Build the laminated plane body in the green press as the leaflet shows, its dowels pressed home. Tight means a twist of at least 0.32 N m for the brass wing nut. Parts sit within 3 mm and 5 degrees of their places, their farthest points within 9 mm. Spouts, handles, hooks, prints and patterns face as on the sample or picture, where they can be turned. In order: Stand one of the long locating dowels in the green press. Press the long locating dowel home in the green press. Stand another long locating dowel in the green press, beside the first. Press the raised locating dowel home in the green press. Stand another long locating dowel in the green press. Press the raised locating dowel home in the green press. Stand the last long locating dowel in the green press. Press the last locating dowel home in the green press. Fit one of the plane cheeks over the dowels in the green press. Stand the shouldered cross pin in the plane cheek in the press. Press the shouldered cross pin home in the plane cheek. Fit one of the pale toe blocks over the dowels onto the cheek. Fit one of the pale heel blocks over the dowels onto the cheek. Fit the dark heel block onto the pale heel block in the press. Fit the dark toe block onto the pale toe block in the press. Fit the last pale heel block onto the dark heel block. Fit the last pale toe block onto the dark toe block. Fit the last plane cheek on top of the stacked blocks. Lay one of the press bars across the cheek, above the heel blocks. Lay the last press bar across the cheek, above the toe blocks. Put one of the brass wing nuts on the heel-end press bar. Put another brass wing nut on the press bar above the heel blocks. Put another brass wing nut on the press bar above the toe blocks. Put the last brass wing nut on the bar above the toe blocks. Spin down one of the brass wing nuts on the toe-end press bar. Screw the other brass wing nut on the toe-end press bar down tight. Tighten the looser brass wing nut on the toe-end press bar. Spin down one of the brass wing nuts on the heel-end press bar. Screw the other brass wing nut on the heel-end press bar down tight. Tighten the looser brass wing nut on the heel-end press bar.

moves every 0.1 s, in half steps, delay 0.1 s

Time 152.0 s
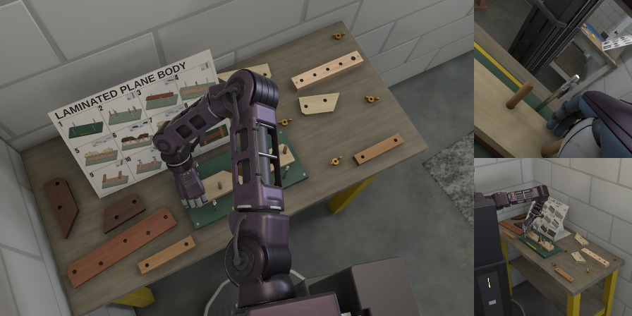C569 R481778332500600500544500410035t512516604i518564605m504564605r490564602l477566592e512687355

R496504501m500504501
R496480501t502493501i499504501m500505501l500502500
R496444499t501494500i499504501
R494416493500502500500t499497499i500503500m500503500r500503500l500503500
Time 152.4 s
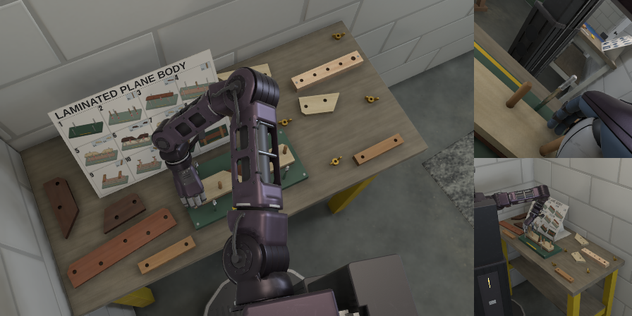C569 R480776333500600500544500410044t514511605i517567606m504567606r490567602l477568592e513686355

R473434490500514500500t499499499
R446470490500528500500t499498499i501503499m500503499r500504500l501504500
R426498491500536500500t499498500r500503500l500503500
R420508490500538500500t500496500i500504500m500504500r500504500l500504499
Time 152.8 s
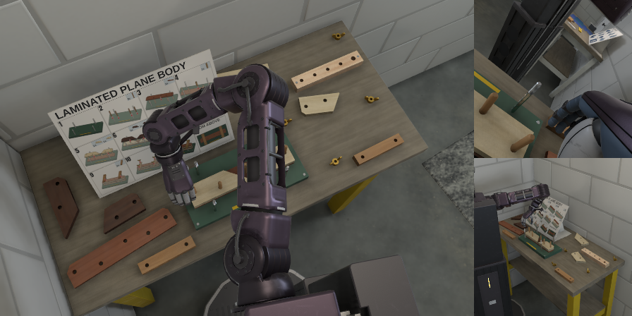C569 R473765332500600500532500405049t513509604i518570606m503570605r490570602l477572592e517683354

R419510488500538500500i500503500
R421508488500540500500t500495500i500505500m500505500r500505500l500504499
R423508487500540500500i500503500m500503500l501502500
R423510487500538502500t500495500i500505500m500505500r500505500l501503499
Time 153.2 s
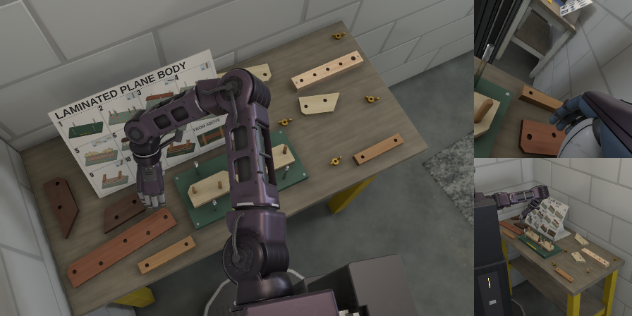C569 R457767330501600500505500400058t513504604i518575605m503575605r490575602l476577591e509688355

R423510487500538502500i500503500m500503500l500503499
R421510488500538502500t500496500i500503500m500504500r500504500l500504498
R421508488500538500500i500502500m500502500r500502500
R424510489500538500500
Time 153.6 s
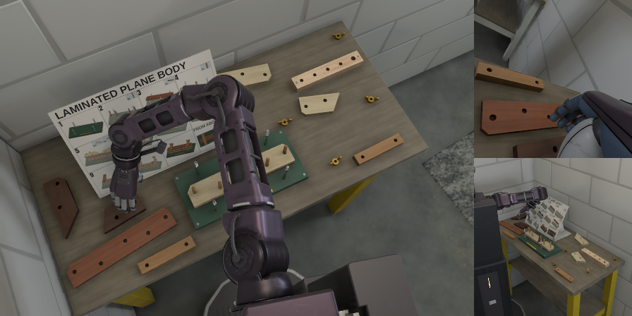C569 R441769328500600500478500402067t513500604i518579606m503579605r490579602l477580590e502693354

R424510489500538502500
R424510489502538501500
R423508487502538501500l499503499
R423508487500540502500
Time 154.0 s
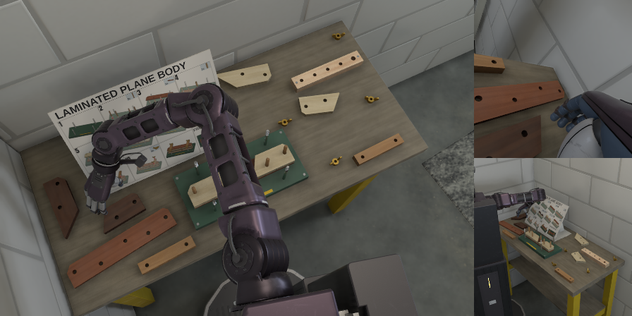C569 R425771326501600500453500412069t513499604i518580606m503580605r490580602l478578590e494698352

R424510489500540502500
R424510489500538500500
R423512487500538500500
R425516487500538502500
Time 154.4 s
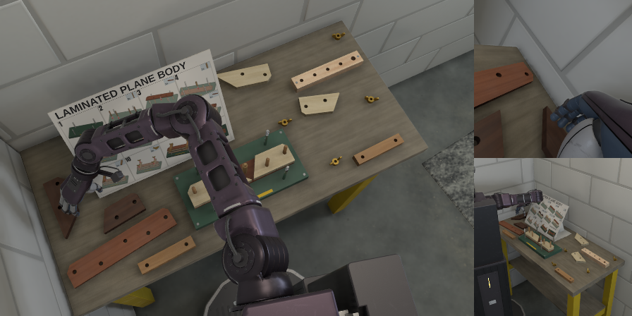C569 R409773324501600499431500428069t513498604i518580606m503580605r490580602l477581589e485704349

R430522490502536501500e448518471
R436524490502532501500
R451520493502524501500
R470516493500516500500
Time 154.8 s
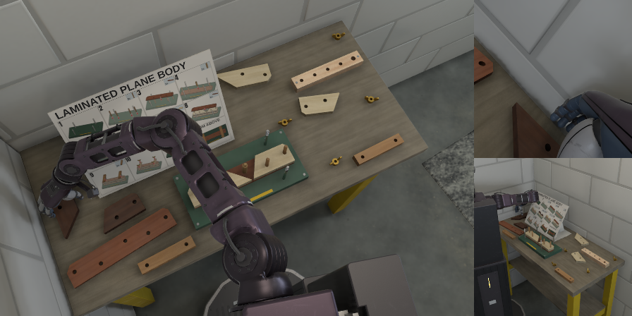C569 R395778322500600500415500447069t513498604i518580606m503580605r490580602l477581589e475708343

R487508497500508500500
hold
R502498500
hold
hold
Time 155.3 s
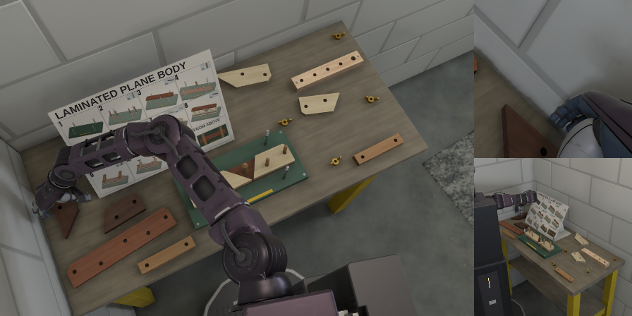C569 R392780322500600500413500451069t513498604i518580606m503580605r490580602l477581589e472710341

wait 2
R504498499
hold
R503500497
R503500497
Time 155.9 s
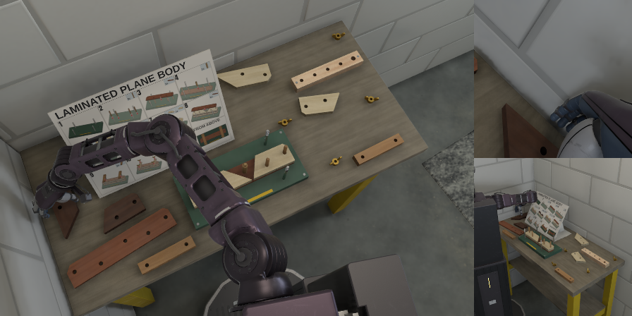C569 R392780322500600500413500451069t513498604i518580606m503580605r490580602l477581589e472710341

hold
hold
R501514498
R501530496500502502500
R501538496
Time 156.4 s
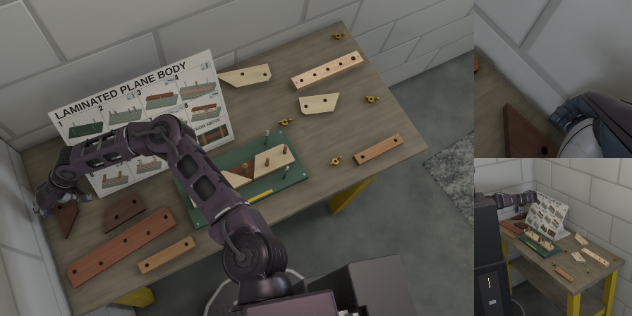C569 R392782322500600500413500451069t513498604i518580606m503580605r490580602l477581589e472711340

R501538498
R501532498
R503526497
R501514498
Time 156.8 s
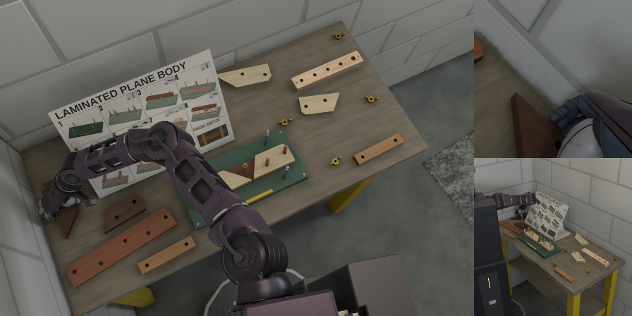C569 R392788322500600500412500452069t513498604i518580606m503580605r490580602l477581589e471714339

hold
R502500500
Rt500506500i500496500m500495500r500495500l500496502
hold
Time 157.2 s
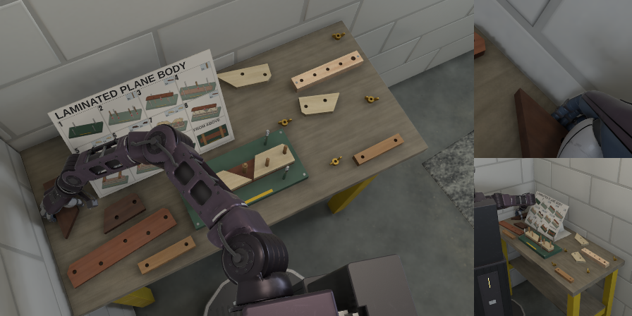C569 R392791322500600500412500452069t513499604i518580606m503580605r490580602l477581589e470716338

Ri500496500m500495500r500495500l500496502
Rt500505500i500496500m500495500r500495500l500496501
Rt500505500i500496500m500495500r500495500l500496501
Rt500501500i500496500m500495500r500495500l500495500
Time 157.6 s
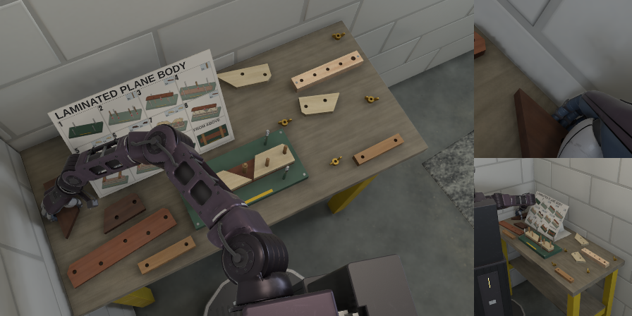C569 R392791322500600500412500452057t513504604i518574606m503574605r490574602l477574592e470716338

Ri500496500m500501500r500501500l500498499
Rt500509500i500498500m500499499r500499500l500499499
Rt501523498i500493500m500496499r500498500
Rt502535494i500486499m500491499r500496500
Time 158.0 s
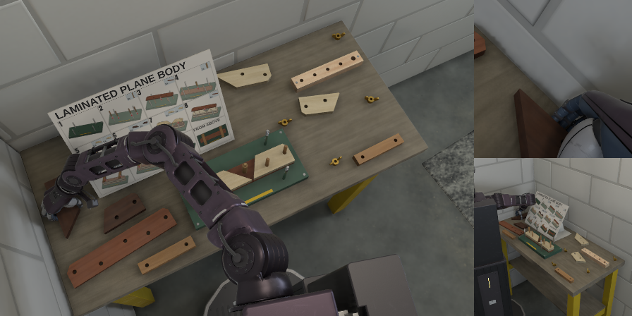C569 R392791322500600500412500452056t513504604i518573605m503573605r490573602l477570592e470716338

Rt502535493i500483499m500490499r500495500
Rt501534492i499481498m500488498l500498500
hold
hold
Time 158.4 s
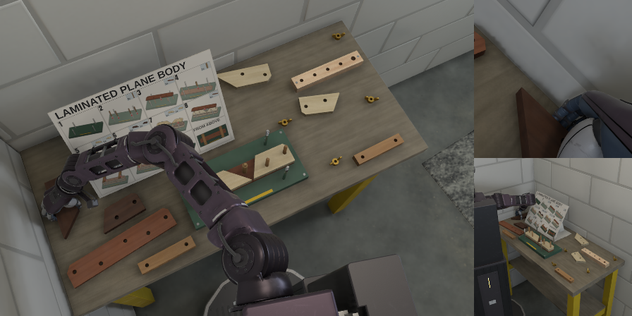C569 R392791322500600500412500452053t514508605i517573606m503573605r489573602l477569592e470716338

Ri500480498
hold
R501486498500498500500
R503468495
R512452489500490500500
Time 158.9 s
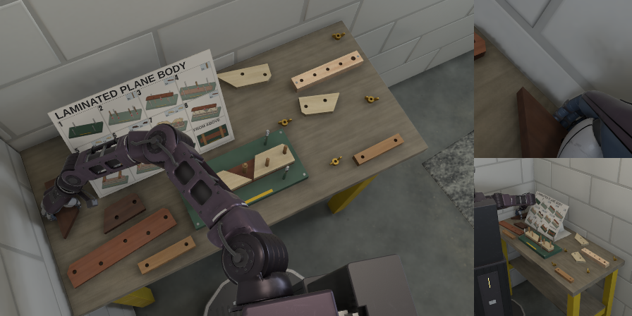C569 R392789322500600500413500451053t514508605i517573606m503573605r489573602l477568592e471716338

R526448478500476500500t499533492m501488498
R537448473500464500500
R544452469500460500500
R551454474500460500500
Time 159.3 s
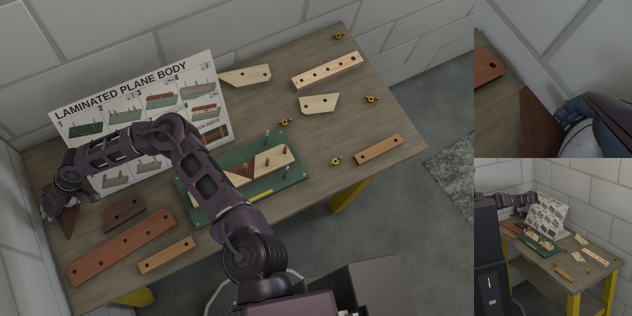C569 R397779318500600500423500437053t512507604i517573606m503573605r489573602l477568592e474711342

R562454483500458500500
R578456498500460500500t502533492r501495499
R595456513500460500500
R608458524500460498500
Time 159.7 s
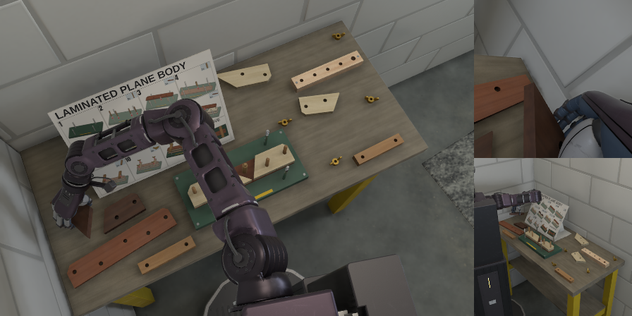C569 R411770316499600500443500418053t511508604i518573606m504573605r489569602l477568592e482705347

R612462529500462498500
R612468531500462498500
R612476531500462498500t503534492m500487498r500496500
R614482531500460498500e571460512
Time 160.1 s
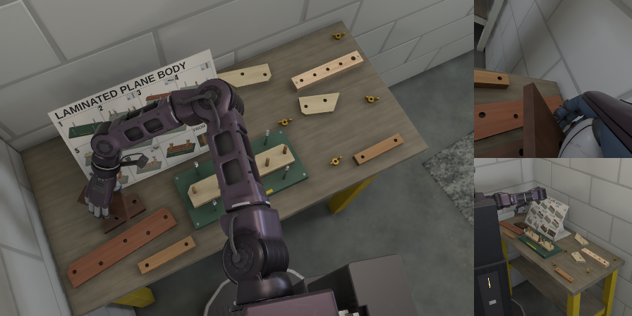C569 R433763323499600500467500405053t511508604i518573606m504573605r490569602l477568592e497696353

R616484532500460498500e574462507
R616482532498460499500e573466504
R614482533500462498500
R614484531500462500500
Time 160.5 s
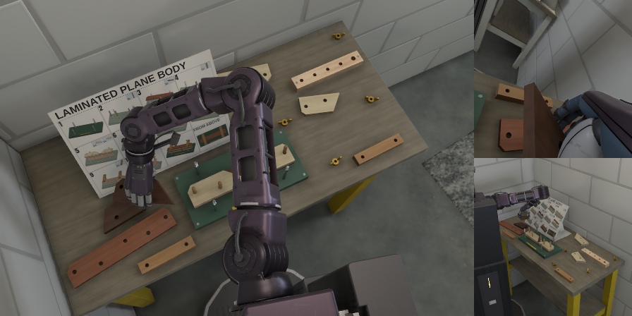C569 R456760329499600500495500400053t512508604i518573606m504573605r489569602l477568592e512687355

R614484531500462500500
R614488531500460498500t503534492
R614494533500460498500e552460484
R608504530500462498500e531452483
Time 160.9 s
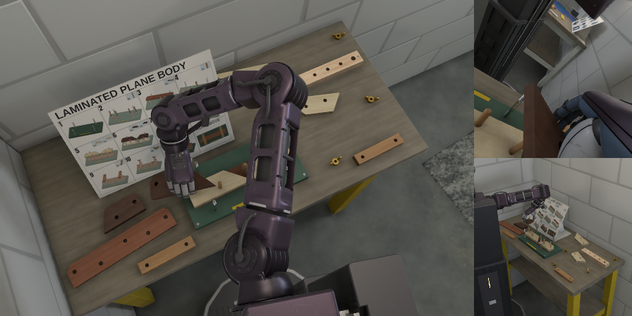C569 R480757336499600500522500402053t512508604i518573606m504573605r489569602l477568592e526680353

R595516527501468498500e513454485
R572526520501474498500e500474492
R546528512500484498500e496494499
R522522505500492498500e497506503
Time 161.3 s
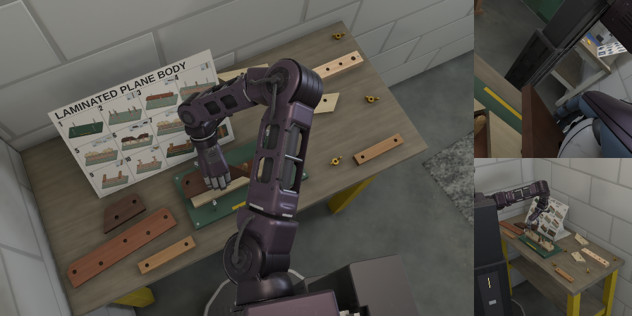C569 R497761341499600499542500409053t513507604i518573606m503573606r489568601l477568592e531672350

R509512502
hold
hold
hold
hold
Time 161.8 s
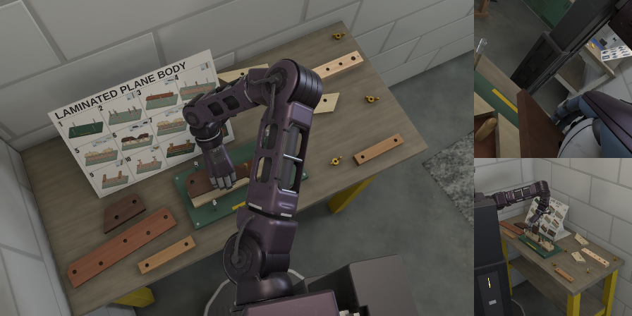C569 R499763342499600499544499410053t513507605i517573606m503573606r489568601l477568592e531672350

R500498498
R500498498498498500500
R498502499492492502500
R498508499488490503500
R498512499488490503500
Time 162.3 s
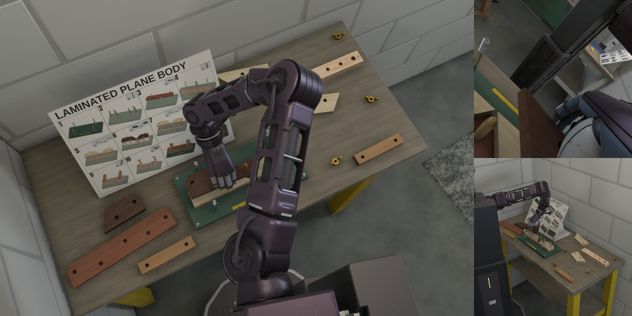C569 R499763342498600494547496412053t514507605i517573606m503573606r489568601l477568592e530674351

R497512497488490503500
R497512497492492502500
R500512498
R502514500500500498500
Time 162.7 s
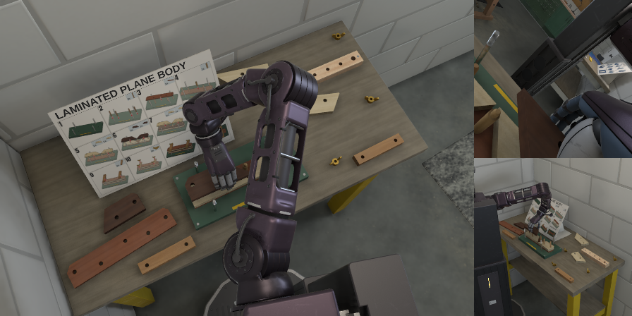C569 R499765341496599488551492415053t514507605i517573606m503572606r489568601l477568592e529676352

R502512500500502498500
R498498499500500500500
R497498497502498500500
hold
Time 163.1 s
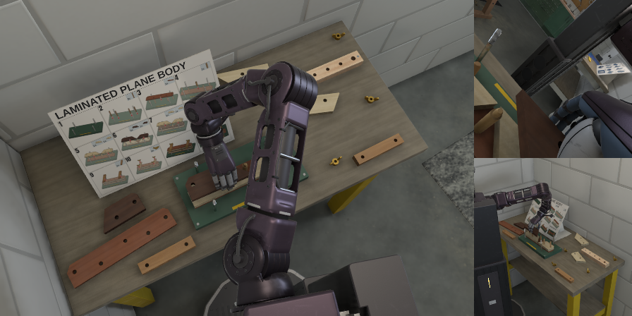C569 R499766342495599487551491415053t514507605i517573606m503572606r489568601l477568592e529677352

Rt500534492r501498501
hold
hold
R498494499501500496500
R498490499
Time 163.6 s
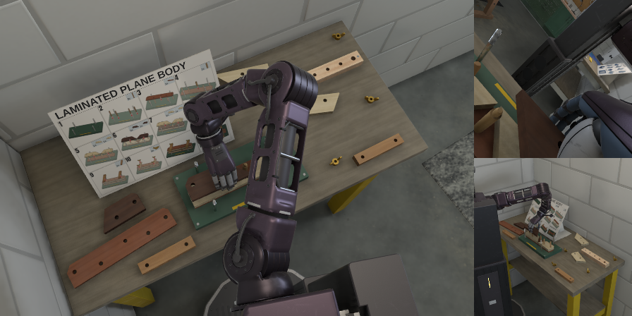C569 R499766342495599487551492415053t514507605i518573606m503572606r489568601l477568592e529676352

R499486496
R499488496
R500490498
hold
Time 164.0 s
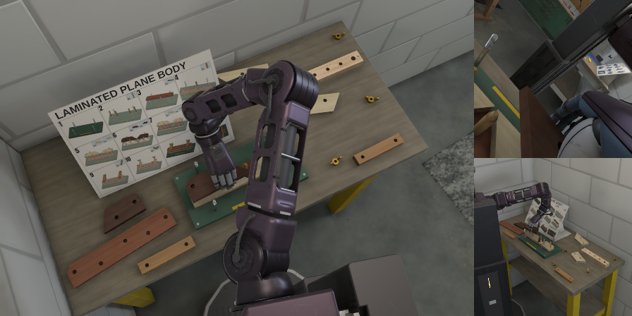C569 R499764342497599488551491415053t513507605i517573606m503573606r490568602l477568592e530676351

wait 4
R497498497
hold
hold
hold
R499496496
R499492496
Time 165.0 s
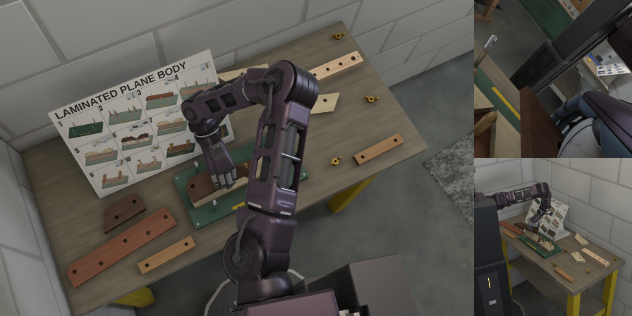C569 R499763342497599488551491415053t513507605i517573606m503573606r490568602l477568592e530675351

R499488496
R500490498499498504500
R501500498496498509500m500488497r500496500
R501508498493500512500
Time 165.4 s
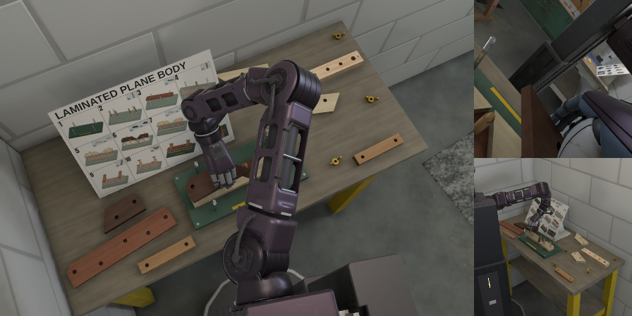C569 R498762341494599487552492415053t513507604i517573606m503572605r490566602l477568592e531675351

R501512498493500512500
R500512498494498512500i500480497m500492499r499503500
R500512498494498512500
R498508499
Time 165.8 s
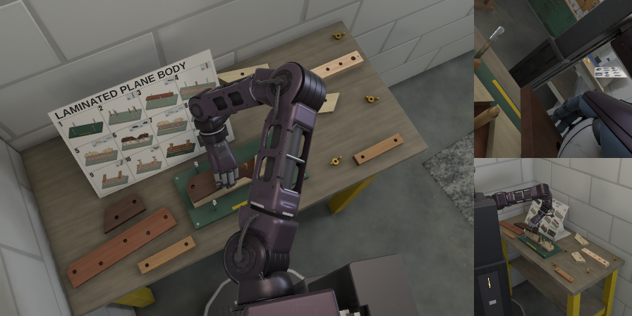C569 R499764342487597482553492416052t513508604i518573606m503570604r490565602l477568592e533676351

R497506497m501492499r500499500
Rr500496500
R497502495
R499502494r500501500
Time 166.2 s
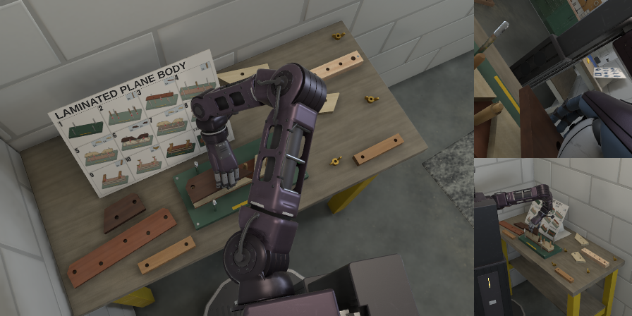C569 R499765342484597481553492416052t513508604i519574605m503570604r489563602l477568592e533677351

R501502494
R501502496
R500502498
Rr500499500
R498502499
